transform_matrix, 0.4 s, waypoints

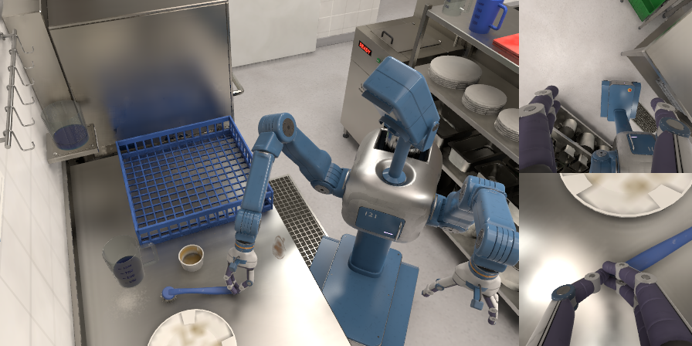R 587 -353 31, 44 3 -90, 6 -100 0, 0, tips 0 -4 145, 12 4 146, -12 4 146. L 550 225 300, 0 0 -100, 0 -100 0, 126, tips 0 75 145, 12 -74 147, -12 -74 147. Camera 1198 -9 1218, -66 -29 -70, -40 92 0
right matrix: 0.898 0.058 0.436 0.587 0.052 -0.998 0.026 -0.353 0.437 -0.001 -0.899 0.031; gripper: 0.000; thumb: 0.000 -0.004 0.145; index: 0.012 0.004 0.146; middle: -0.012 0.004 0.146
left matrix: 1.000 0.000 0.001 0.550 0.000 -1.000 0.001 0.225 0.001 -0.001 -1.000 0.300; gripper: 0.126; thumb: 0.000 0.075 0.145; index: 0.012 -0.074 0.147; middle: -0.012 -0.074 0.147

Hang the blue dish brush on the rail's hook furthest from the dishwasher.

right matrix: 0.909 0.026 0.417 0.567 0.021 -1.000 0.015 -0.298 0.417 -0.004 -0.909 0.029; thumb: 0.000 -0.002 0.144; index: 0.012 0.002 0.146; middle: -0.012 0.003 0.146
left matrix: 1.000 0.000 0.001 0.550 0.000 -1.000 0.000 0.225 0.001 0.000 -1.000 0.300
